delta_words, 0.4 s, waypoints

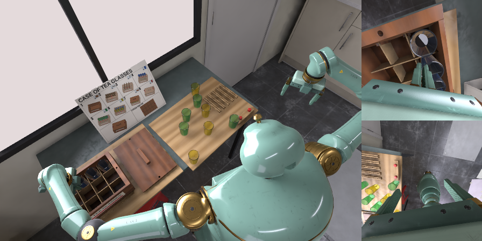R 471 749 563, -1 100 1, 89 1 -45, 110. L -519 962 245, -2 100 6, -16 -7 98, 5. Base. Camera 1066, -4 85 52, 100 5 0

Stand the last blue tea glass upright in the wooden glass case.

R right 0 L down 9 near 1 tipleft 1 close 5 B500500500
